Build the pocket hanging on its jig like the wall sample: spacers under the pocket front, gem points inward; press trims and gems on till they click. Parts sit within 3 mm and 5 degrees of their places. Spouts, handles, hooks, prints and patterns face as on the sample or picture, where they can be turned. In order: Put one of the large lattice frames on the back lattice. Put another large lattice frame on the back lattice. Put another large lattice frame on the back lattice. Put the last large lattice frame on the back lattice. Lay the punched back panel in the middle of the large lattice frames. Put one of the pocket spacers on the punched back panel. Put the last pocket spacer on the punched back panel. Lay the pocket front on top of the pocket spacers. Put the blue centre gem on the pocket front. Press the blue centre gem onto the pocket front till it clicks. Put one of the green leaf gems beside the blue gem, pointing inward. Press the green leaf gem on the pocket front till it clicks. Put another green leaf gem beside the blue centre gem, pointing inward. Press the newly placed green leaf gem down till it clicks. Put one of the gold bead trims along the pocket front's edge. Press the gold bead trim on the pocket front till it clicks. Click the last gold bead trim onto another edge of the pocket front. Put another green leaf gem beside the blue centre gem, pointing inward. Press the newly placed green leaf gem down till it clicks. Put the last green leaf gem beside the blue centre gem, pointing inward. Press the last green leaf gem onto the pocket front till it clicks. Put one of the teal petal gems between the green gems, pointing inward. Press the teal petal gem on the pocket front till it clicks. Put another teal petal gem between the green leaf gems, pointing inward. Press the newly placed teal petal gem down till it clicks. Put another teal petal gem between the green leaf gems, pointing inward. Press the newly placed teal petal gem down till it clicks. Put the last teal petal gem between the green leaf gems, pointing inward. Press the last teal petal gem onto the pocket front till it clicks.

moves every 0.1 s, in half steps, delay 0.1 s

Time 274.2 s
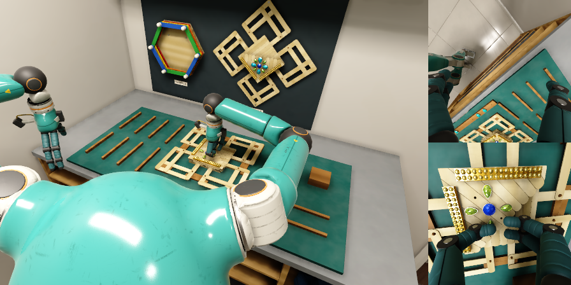C537 R506666451506599512541487590011t500486630i512514630m488514631e563613401 L382631410500600500468500595126t500588638i512414639m488413639e333576354

hold
R502514499t500493506
R503508501
R503496501t500493505
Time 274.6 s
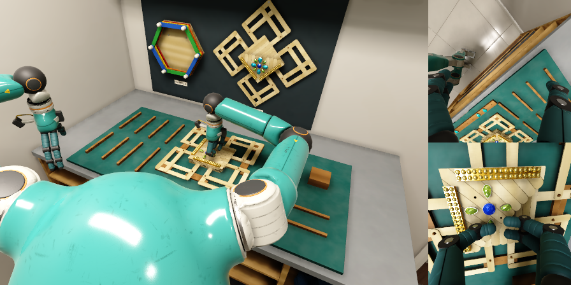C537 R506666452506599512541487590011t500486631i512514630m488514631e563613400 L382631410500600500468500595126t500588638i512414639m488413639e333576354

R500478500
R499460498t500495502
R499450498t500502497
R499454498t500505495
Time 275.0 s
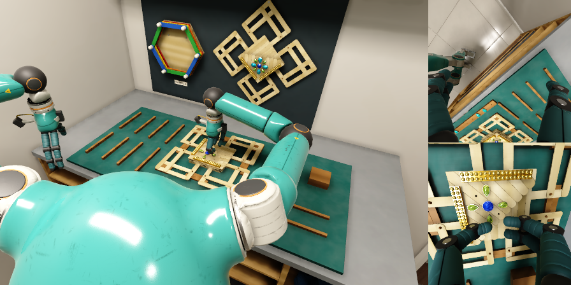C537 R506660452506599512541487590018t500479635i512514630m488514631e563611401 L382631410500600500468500595126t500588638i512414639m488413639e333576354

R500466500t500505495 L500502500
R500480500
hold
hold
